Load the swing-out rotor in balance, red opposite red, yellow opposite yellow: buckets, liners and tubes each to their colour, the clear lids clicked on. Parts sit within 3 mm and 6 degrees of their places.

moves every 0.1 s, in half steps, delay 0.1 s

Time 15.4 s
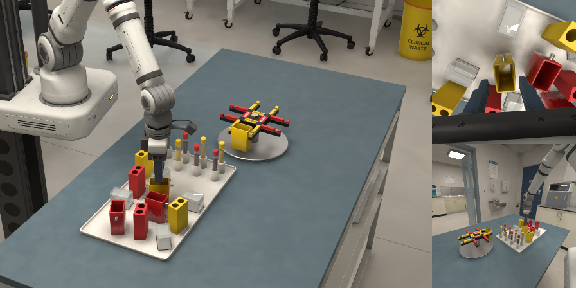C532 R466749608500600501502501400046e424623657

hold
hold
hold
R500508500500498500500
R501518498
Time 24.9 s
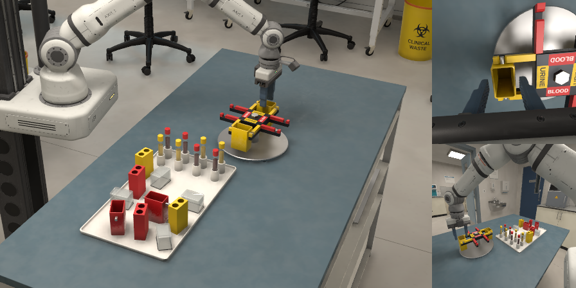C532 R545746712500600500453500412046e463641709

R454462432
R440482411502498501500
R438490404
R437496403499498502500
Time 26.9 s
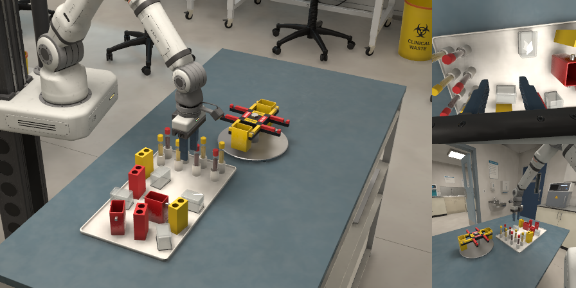C532 R484740618500600501458501409046e430622665

R437518406499498502500
R442520412
R447522422
R463520444
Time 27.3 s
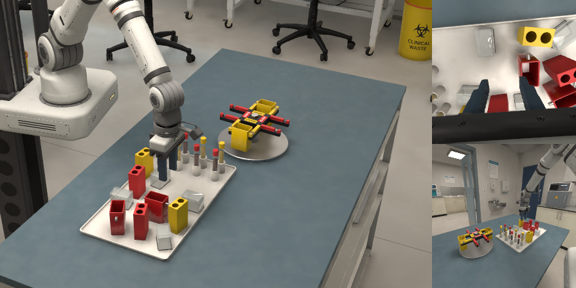C532 R471743599500600500460500409046e425626654

R478516467
R491510485
R497506495
R500502500500498500500
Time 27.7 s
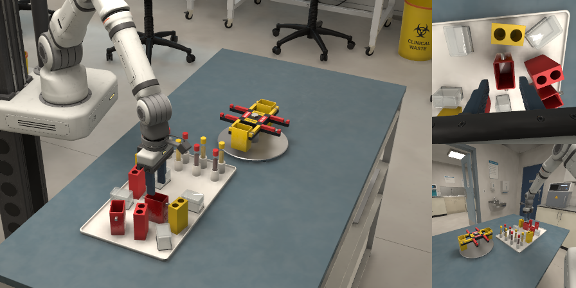C532 R465747590500600500460500409046e424629648

hold
hold
hold
R500510500
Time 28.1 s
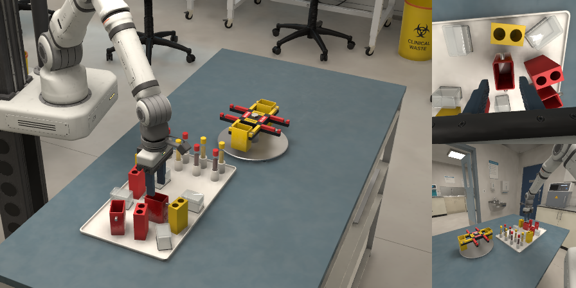C532 R465747590500600500460500408046e424629648

R500522500499502502500
R500538500
R500548500500500500500
R500544500
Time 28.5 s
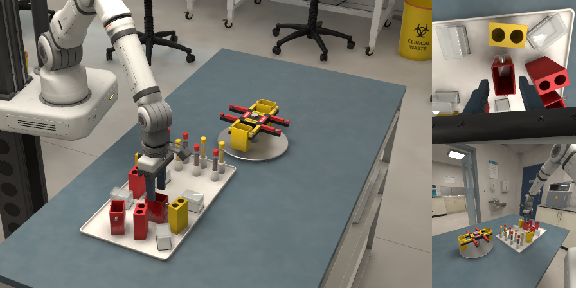C532 R465753590500600500460500409046e425631647

R500530500
R500514500
hold
hold
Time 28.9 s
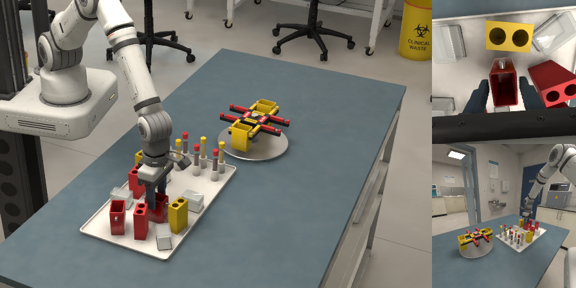C532 R465758590500600500460500408046e427635644

R500498500500500500460
R500498500500500500460
R500498500500500500460
R500500500500500500464
hold
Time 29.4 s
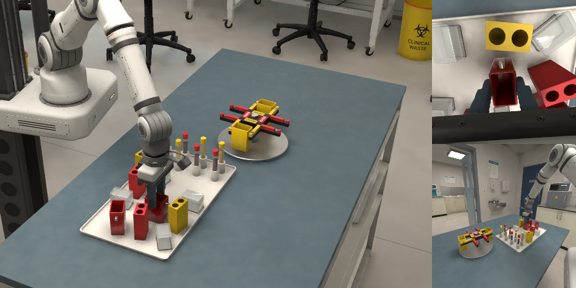C532 R465758590500600500460500408036e427635644

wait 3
R500482500
R502462504500502500500
R510436523500510500500
R519422546500518500500
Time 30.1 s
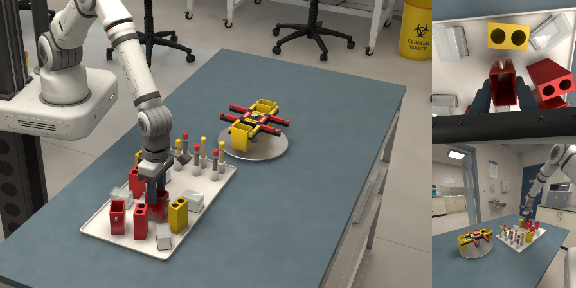C532 R466753591500600500459500409035e426633646

R530424568500528503500
R536436583500536503500
R540450591502538501500
R540456594503540500500
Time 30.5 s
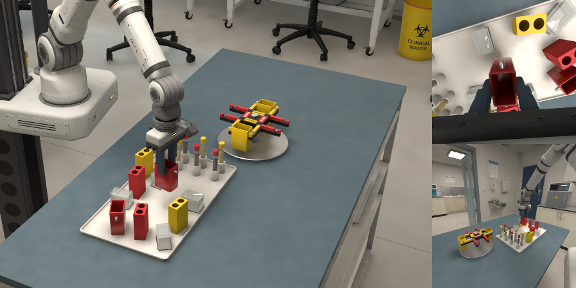C532 R472739605499600500440499420035e425623658

R540464594503540500500
R541470592502540501500
R540474594503540503500
R540474594503540500500
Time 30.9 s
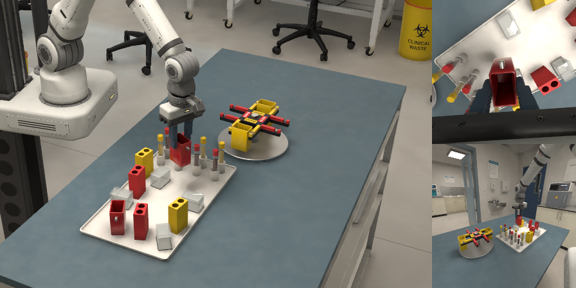C532 R480732625498600501420499440035e425617670

R539478593503540500500
R541480592503538500500
R541484592503538500500
R541486592503540500500
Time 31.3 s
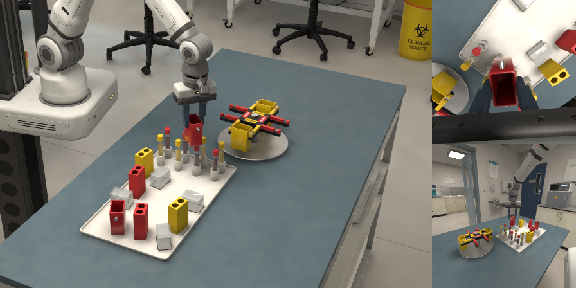C532 R488728642499600503408500461035e426614679

R540488594503540500500
R541488592503540500500
R541490592503540500500
R541492592503540500500
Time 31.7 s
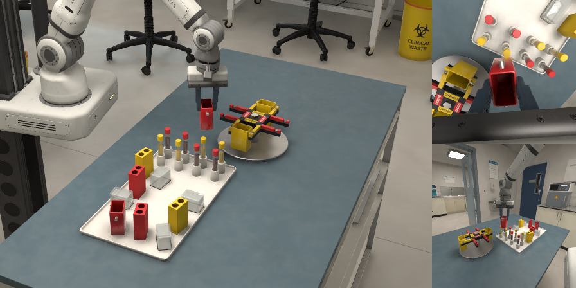C532 R496726661499600505401500489035e427613687

R541496592503540500500
R541500592503540500500
R541504592503540500500
R541508592501538498500
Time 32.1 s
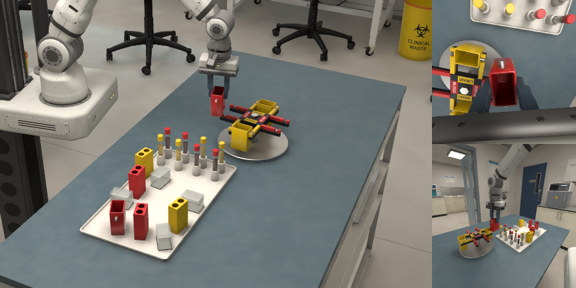C532 R505725681501600506402500518035e430613694

R538516587501536498500
R532522575501532498500
R522522549503522500500
R511520524501512498500
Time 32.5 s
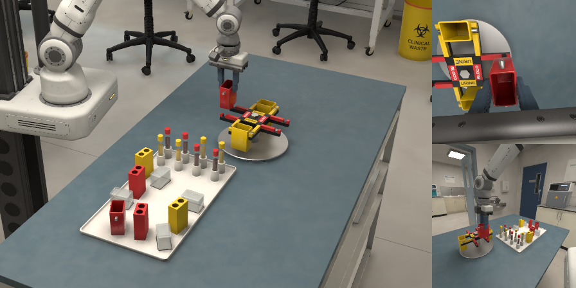C532 R513729700503600506410500544035e436616701

R504512508
R499506502
R500502500
hold
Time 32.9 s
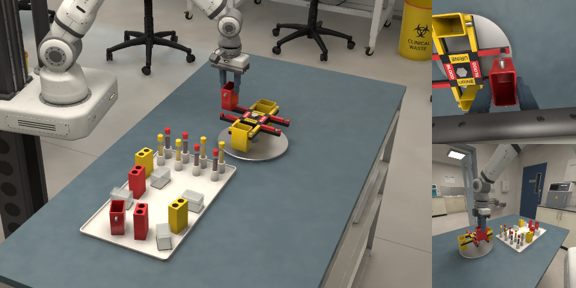C532 R514731702504600507412500547035e438617702

hold
hold
R497506500
R497512500
R499512502
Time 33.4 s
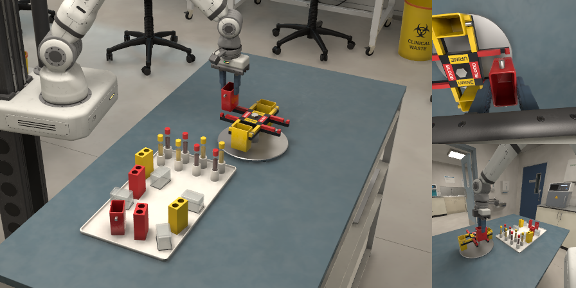C532 R514732702504600507412500547035e438617702

R500508500
R497504497
R497506495
R498510499499500502500
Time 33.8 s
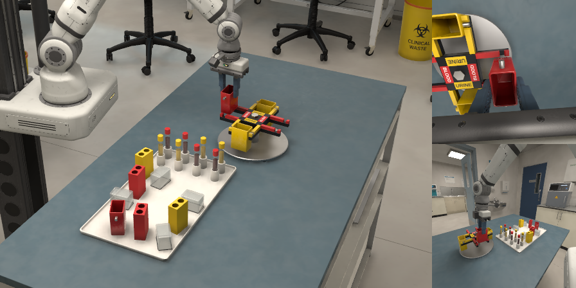C532 R514734702504600507412500547035e439618702

R502520504497500503500
R503534505492500504500
R503546505491500505500
R502552504492500504500
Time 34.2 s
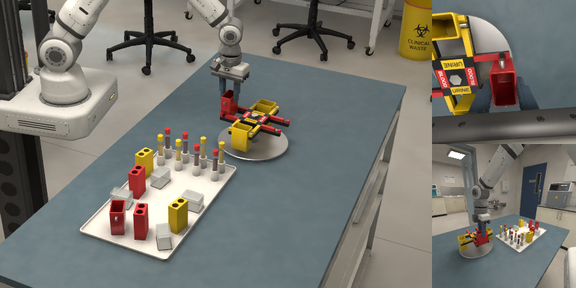C532 R514740702502600503412500547035e442620703

R500552503
R497540500
R498526499
R500512500
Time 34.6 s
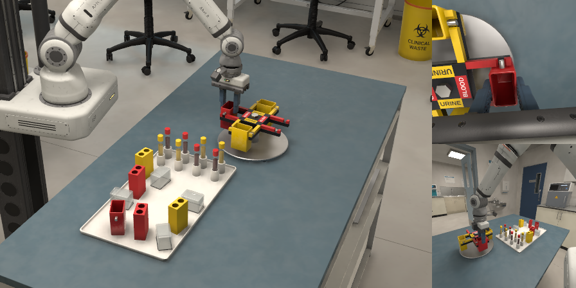C532 R515749703500600500412500547035e448625704

R500506500
R500500500
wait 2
R500500500500500500511
hold
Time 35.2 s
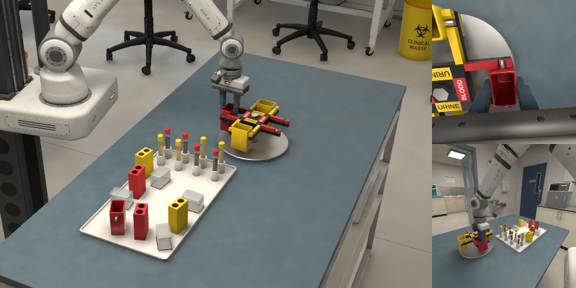C532 R515751702500600500412500547035e450626704

R499500502
hold
hold
hold
hold
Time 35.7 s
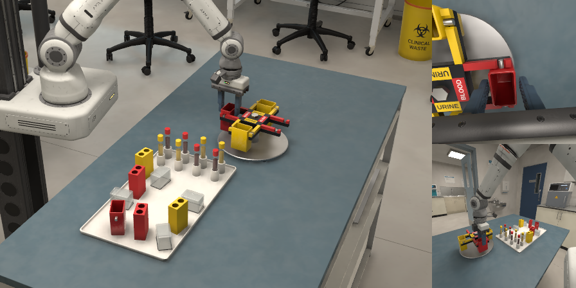C532 R514751703500600500412500547046e449626704

hold
R500482500
R500464497
R496444492
R487436482500498500504
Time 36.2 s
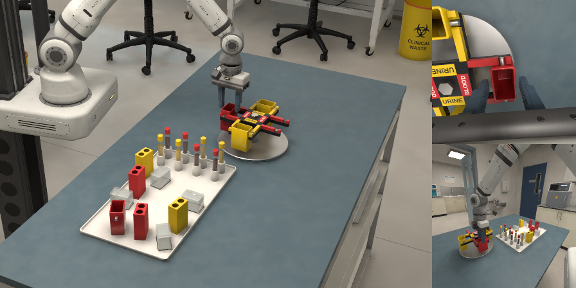C532 R514746702501600500412500547046e448624704

R471446453500494500500
R455466425502490501500
R444484407500488503500
R442492402499488502500
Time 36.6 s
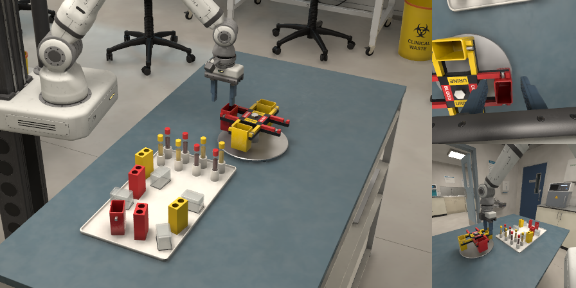C532 R508736691500600501410500543050e439618700

R440496403500488500500
R441496401500488500500
R442500400500488500500
R441502401497488500500
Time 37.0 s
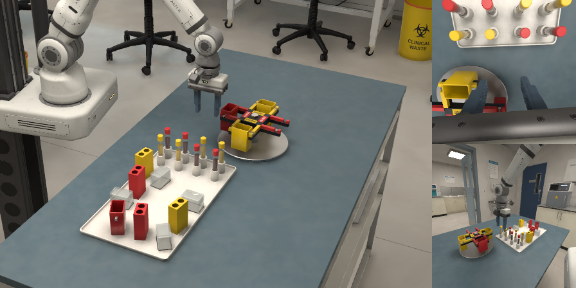C532 R495736671500600501406500535050e431614691

R440502403497488500500
R441502401499488502500
R442504400499490502500
R441506401499490502500
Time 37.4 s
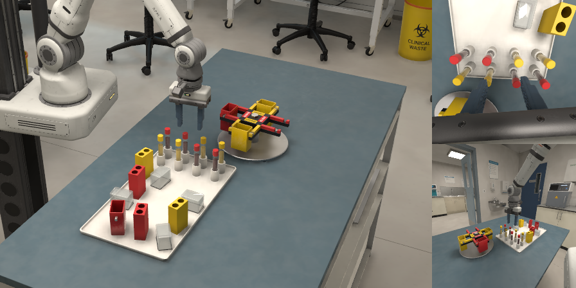C532 R483736650500600501404500527050e426613683

R441506404500488500500
R442508402500488500500
R442508400497488500500
R441510401497488500500
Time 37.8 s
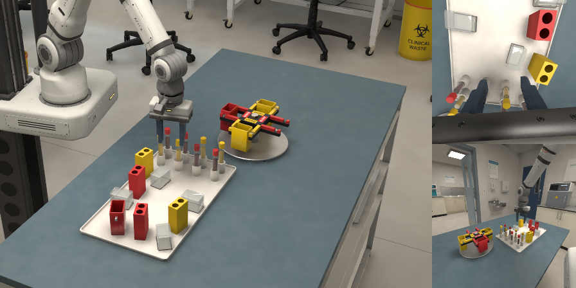C532 R471738630500600501402500519050e421614674

R441510404499488502500
R442510402500488500500
R444512401500488500500
R441512401497488500500
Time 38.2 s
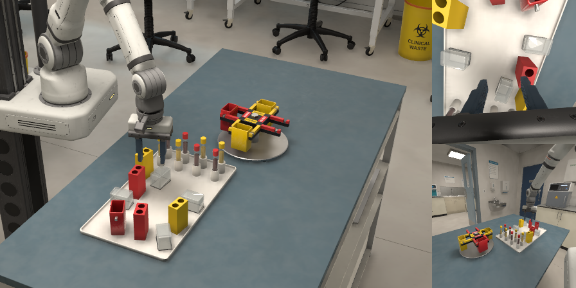C532 R459740609501600501400501510050e418617663

R440514403497488500500
R443518405499490502500
R448520412499490502500
R454520422500490500500
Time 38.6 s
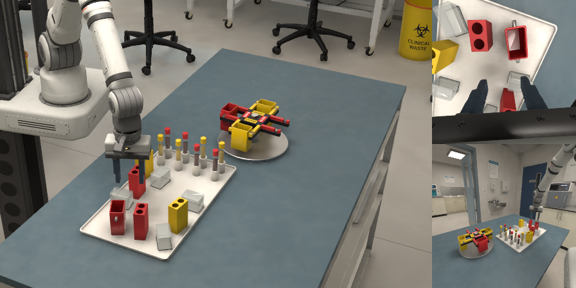C532 R447743589500600500400500502050e414622651

R469516447
R482514468
R493510487497498500500
R497506495
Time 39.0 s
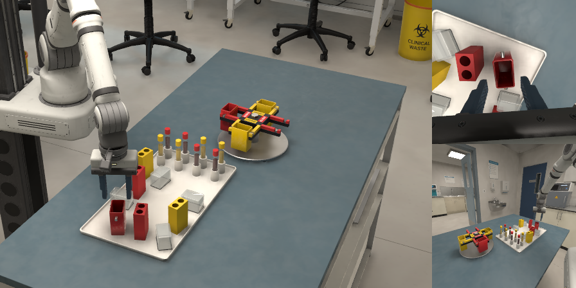C532 R441747579500600501400500498050e412628643

hold
hold
hold
R502510501
R503522500502500501500
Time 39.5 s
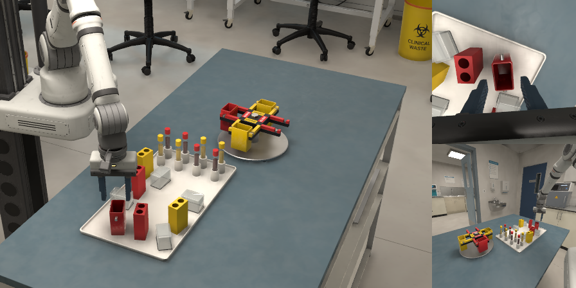C532 R441747579500600500400500497050e412628643

R503540500
R502550501
R499542502
R500528500
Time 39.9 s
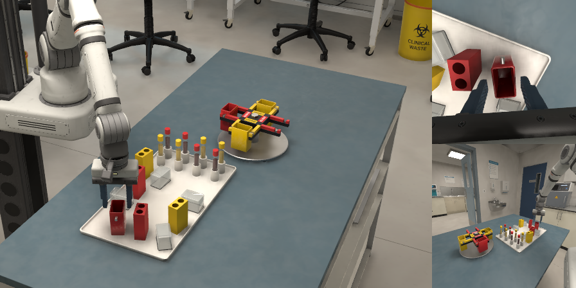C532 R441754579500600501400500497050e413632639

R500514500
hold
hold
R500498500500500500460
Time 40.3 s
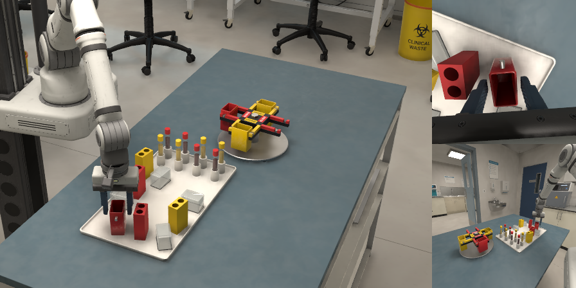C532 R441758579500600501400500497050e414634638

R500498500500500500460
R500500500500500500460
R500500500500500500461
hold
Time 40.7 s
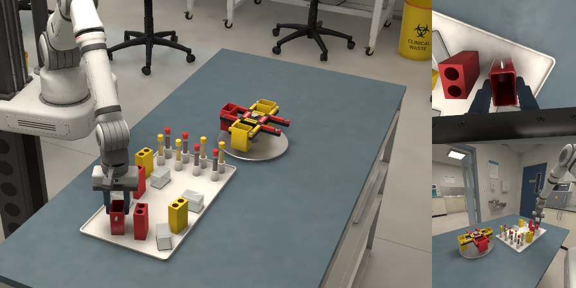C532 R441758579500600500400500497036e414634638

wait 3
R500482500
R500462500
R500428500
R502402501
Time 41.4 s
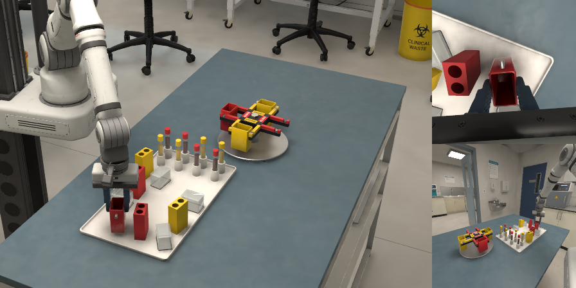C532 R441755579500600501400500497035e413632639

R519400515500502500500
R539414534500504500500
R561438554502508501500
R576456568503510500500
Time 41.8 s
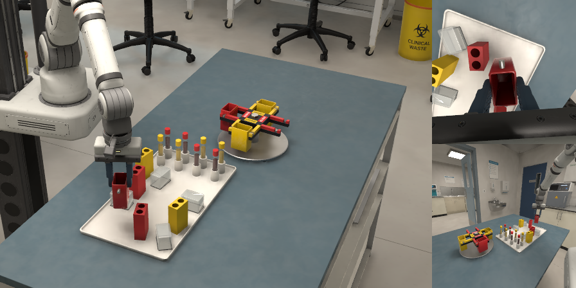C532 R443738581500600500400500498035e411623649

R582472576503512500500
R585478579501512498500
R587482577501512498500
R587484577503510500500
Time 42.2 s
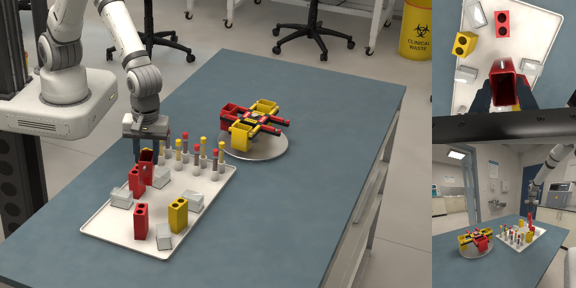C532 R461729597500600501400500507035e417619659

R587486577503510500500
R587488577503512500500
R587490577501512498500
R587492577501512498500
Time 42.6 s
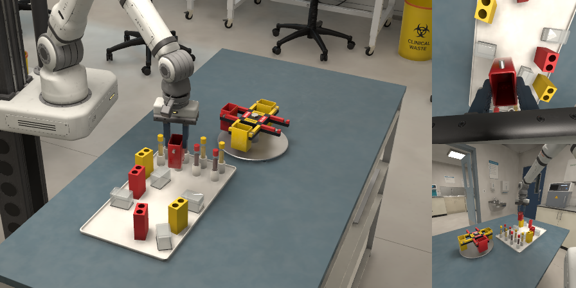C532 R479726613500600503401499515035e423618666

R587494580501512498500
R587494580503512500500
R587496577503510500500
R587498577503510497500
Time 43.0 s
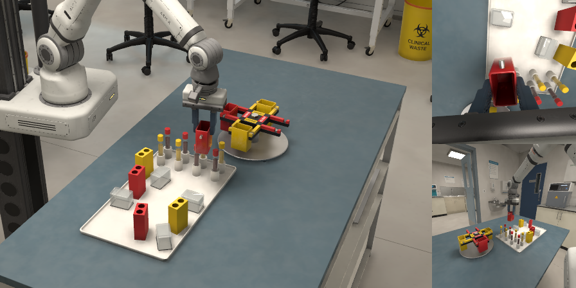C532 R497725630500600504403499523035e431619673

R587498577503512497500
R585500579501512498500
R588500579501512498500
R588502579503512500500
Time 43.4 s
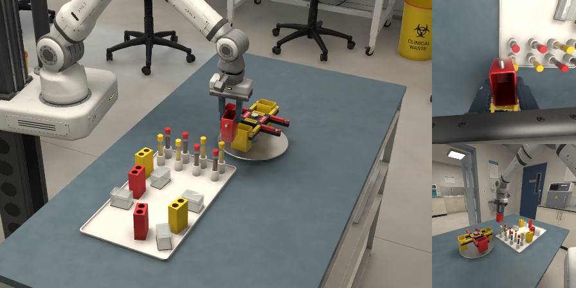C532 R516725646501600505405500531035e441623678

R585504579503512500500
R587506577503510497500
R587508577503510497500
R585510576501512498500
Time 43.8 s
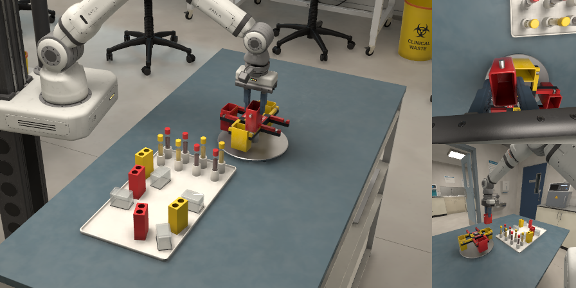C532 R534726662502600506408500539035e451631684

R579514571501510498500
R570518563501508498500
R547516543501506498500
R527514524501504498500
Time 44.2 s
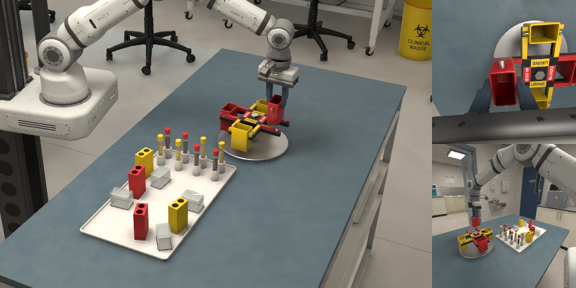C532 R549728676503600507411500545035e462641690

R509508508
R503506503
hold
hold
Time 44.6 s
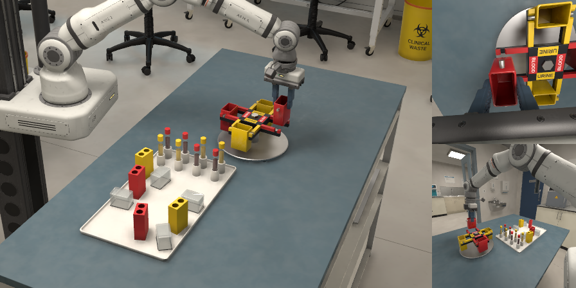C532 R554731680504600507412500547035e465645691

hold
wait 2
R499504502
R497508503
R497510503
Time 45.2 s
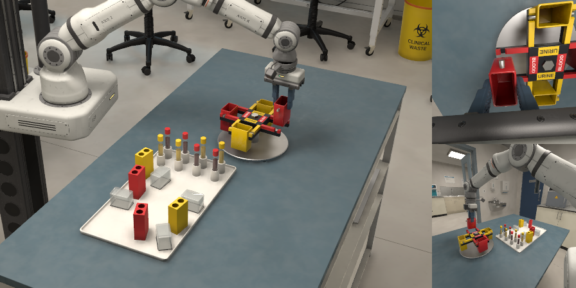C532 R554731680504600507412500547035e465645691

R499508502
R498506496
R497506495
R498512499497500500500
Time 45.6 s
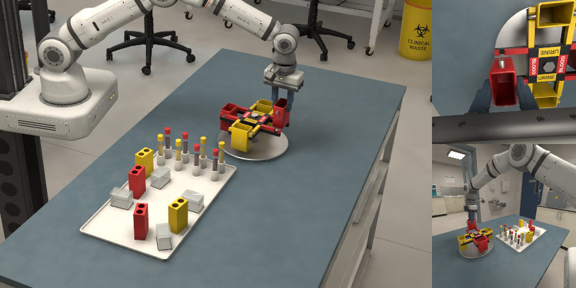C532 R554734681504600507412500547035e465645691

R502520504495500503500
R502534507491500505500
R503546505491500505500
R500552503492500504500
